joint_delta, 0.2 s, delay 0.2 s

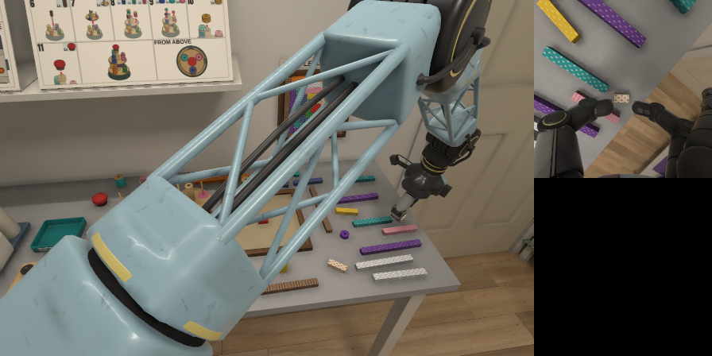R joints 29 66 -4 67 17 44 -8, 817 -400 42, 13 9 -99, 83 -55 5, 28, tips 0 -27 158, 30 124 157, 0 24 161, -30 125 157. Torso joints 541. Camera 92 -165 679, 75 19 -63, 25 -97 1

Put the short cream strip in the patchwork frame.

R499519501493500484499501t500500500i500500500m500500500r500499501
